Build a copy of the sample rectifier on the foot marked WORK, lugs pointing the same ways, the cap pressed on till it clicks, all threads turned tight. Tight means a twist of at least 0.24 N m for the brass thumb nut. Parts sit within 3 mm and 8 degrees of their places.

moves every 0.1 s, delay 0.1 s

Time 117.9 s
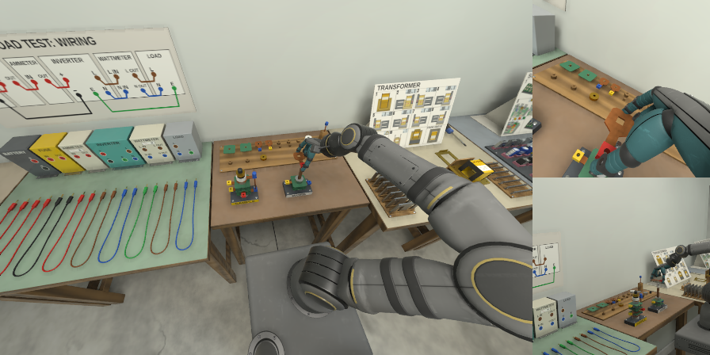C551 R532604358462592495486499599046t513499605i513578606m505538553e573552258 E490552

hold
hold
R501500501499500500500
hold
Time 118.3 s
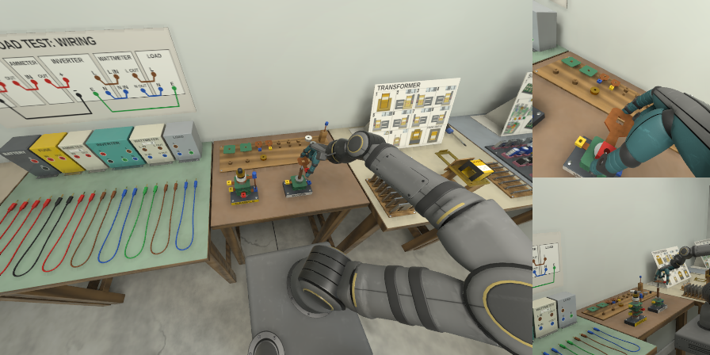C551 R534606355462592495486500599046t513499605i513578606m505538553e573553256 E490552

hold
hold
R500501501
R500503501
R501509501
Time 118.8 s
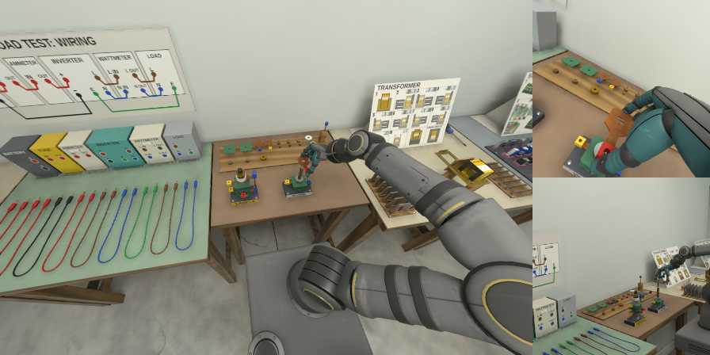C551 R534606355461592494486500599046t513499605i513578606m505538553e573553256 E490552

R501514501
R501518501
R500519500
R500520500
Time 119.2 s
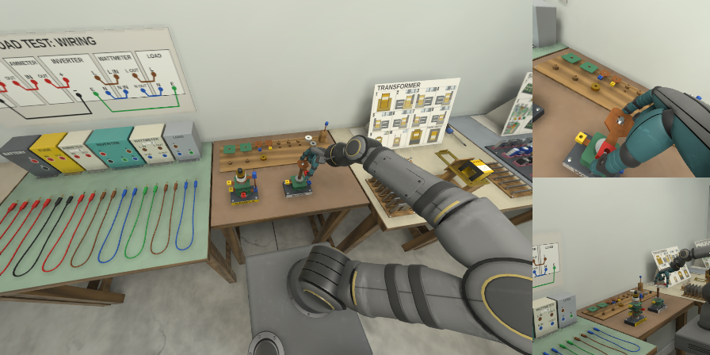C551 R535611356461592494486500599046t513499605i513578606m505538553e574553257 E490552

R500520500
R500522501
R500524501
R500528501
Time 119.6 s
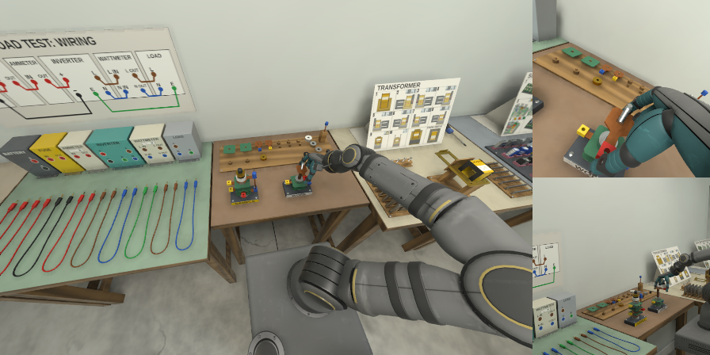C551 R535618356461592494486500599046t513499605i513579606m505538553e575553259 E490552

R500531500
R500529500
R500525500t502512501i500488501
R500516500
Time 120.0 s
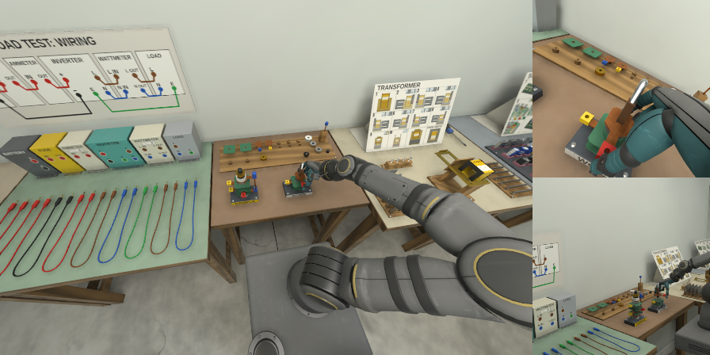C551 R535628355461592494486500599046t513499605i513579606m505538553e576554263 E490552

hold
hold
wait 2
Rt499512501i500487501
hold
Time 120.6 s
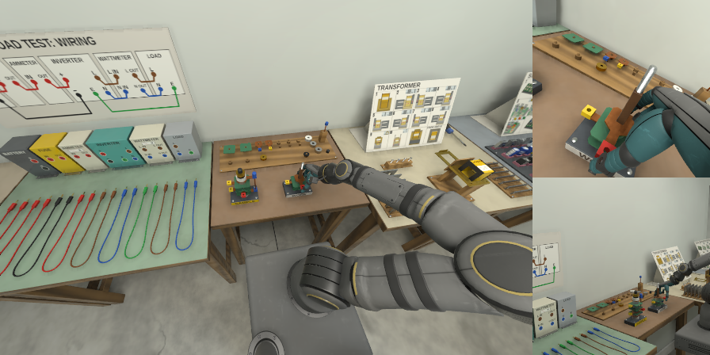C551 R535630355462592494486500599046t514500605i512579606m505538553e576554264 E490552

Rt499509501i500491501
Rt499503501i500498501m500500503
Rt500496500i501504500m500500505
Rt500491498i501508498m500498507
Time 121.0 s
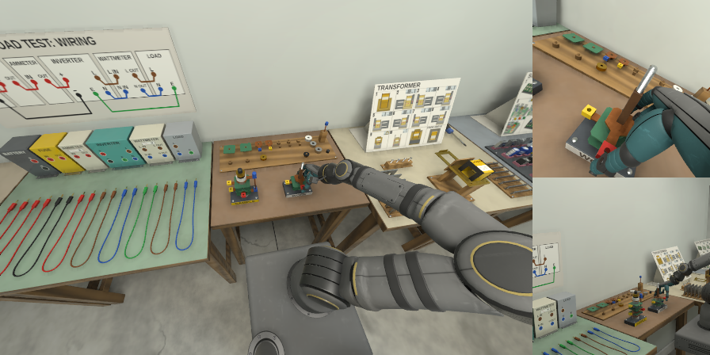C551 R535630355462592494486500599049t513498605i512582606m505537555e576554264 E490552

Rt500492498i501507498m500499507
Rt500494498m500500505
Ri500503499
hold
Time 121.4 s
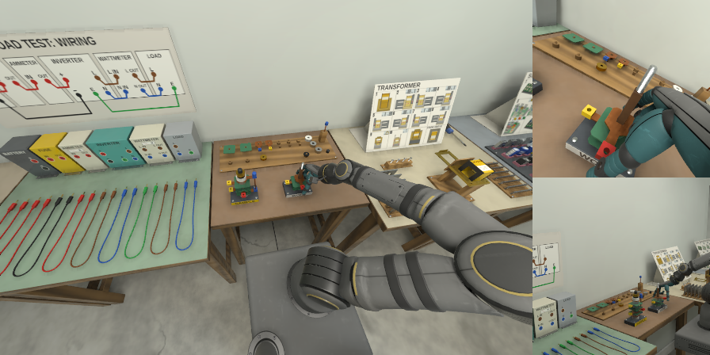C551 R535630355461592494486500599060t513490603i513589604m505537562e576554264 E490552

hold
hold
R500500501
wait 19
Re489493501
Re481487503
Re474482504
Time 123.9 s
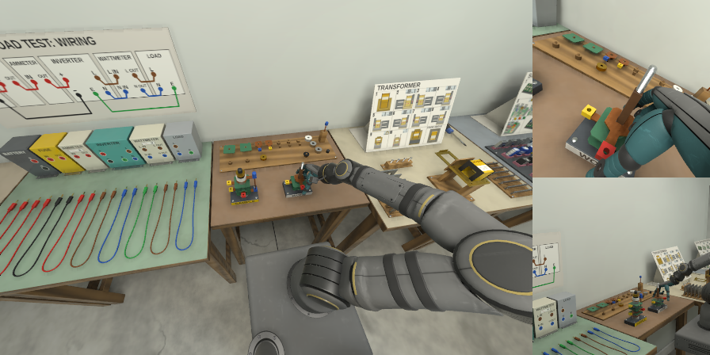C551 R534630355461592494486500599060t513490603i513589604m505537562e574552265 E490552

Re473482505
Re472483506
Re471484507
Re469484508
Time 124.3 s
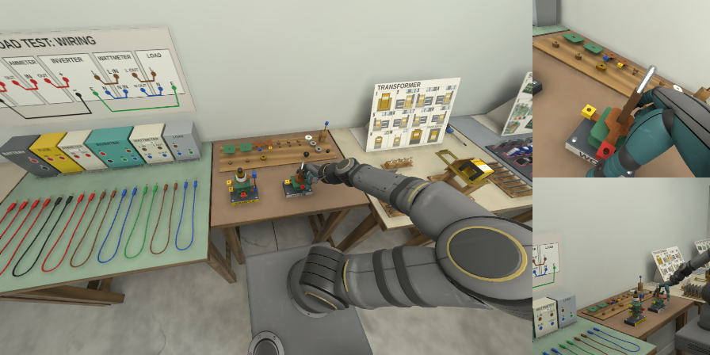C551 R535630355462592494486500599060t513490603i513589604m505537562e565546266 E490552

Re466485509
Re463486511
Re464488511
hold
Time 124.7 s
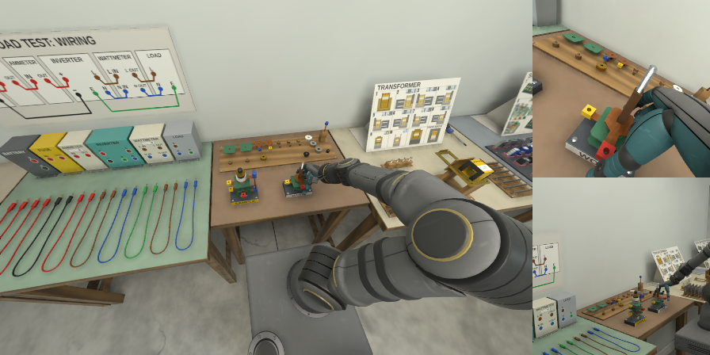C551 R535630355462592494486500599060t513490603i513589604m505537562e553541270 E490552

hold
hold
hold
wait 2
R509493507t500508500i500491499
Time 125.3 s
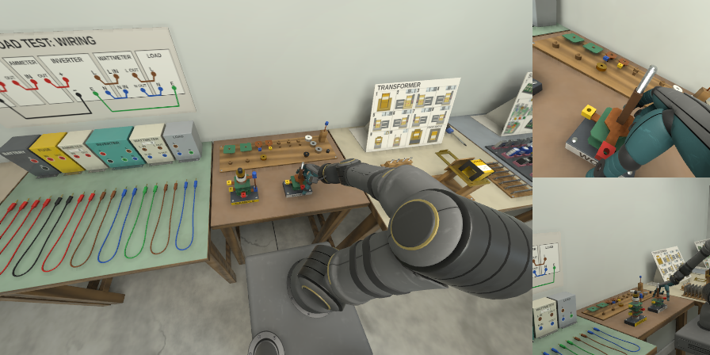C551 R535630355462592494486500599060t513490603i513589604m505537562e550541271 E490552

R516486514t500510498i500490498
R517483526t500510497i500490496e463496532
R513483536i500494494e438499551
R504487548t500512502i500492501e427508565
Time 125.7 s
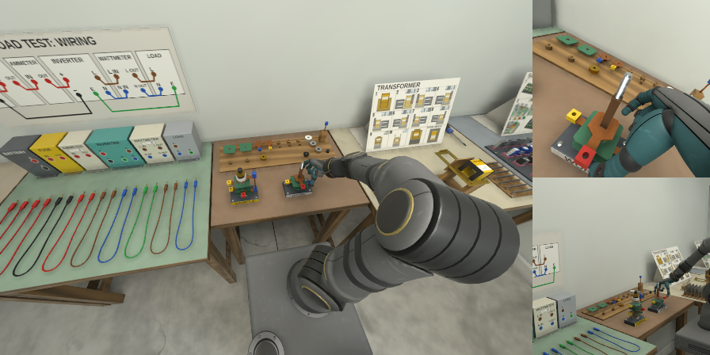C551 R539625362461592494486501599045t513499601i513577600m505537562e541539279 E490552

R493492555501499500500t501520499i501482499m500500497e436518566
R482499559501499500500t500502496i500500498m500500501e452524559
R471505559t500505499i500496498m500499500e465526550
R463509556t500509499i500493498m500500498e472526541
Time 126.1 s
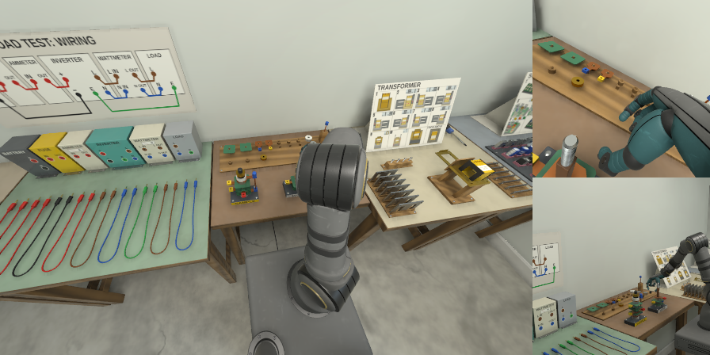C551 R535623380462592494485500599031t514509600i513569599m505537562e522546299 E490552

R457511552t500516498i501485496m500500497e476525533
R454511548t501512497i501489497m500500497e478525527
R450512545501500500500t501507497i501494497m500500497e479525523
R448512542t500496498i501496498m500500503e480525520
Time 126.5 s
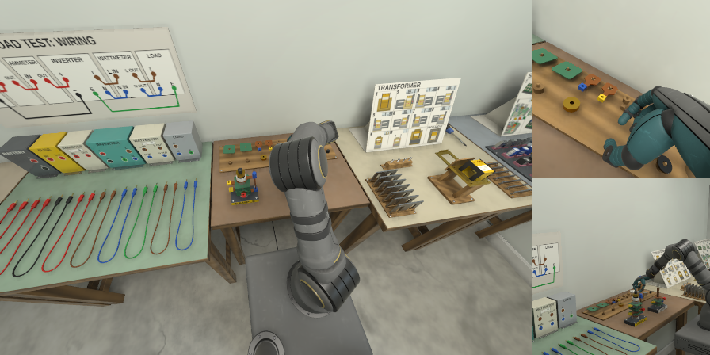C551 R521627396462592493484501599010t514523598i514556596m505537558e514555309 E490552

R445512538t500503492i500498496m500500504e480525518
R443512534t499497493i499504496e480525515
R440512531t499493495i498511498e480525513
R439512527t497486499i498516499e481525512
